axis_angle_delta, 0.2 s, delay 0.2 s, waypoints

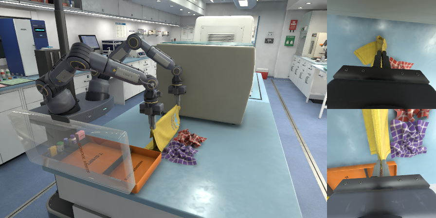R 594 -98 143, 6 1 -100, 100 -1 6, 4. L 593 295 143, 6 0 -100, 100 -1 6, 3. Base. Camera 989 -946 579, -35 87 -34, 93 38 2

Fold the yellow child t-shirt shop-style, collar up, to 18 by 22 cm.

right position: -3.2 -0.2 -2.0; rotation: -0.02 -1.00 0.00 2.2; gripper: 0.3
left position: -3.2 -0.2 -2.0; rotation: -0.02 -1.00 0.00 2.2; gripper: 0.3
base: 0.1 0.0 0.0
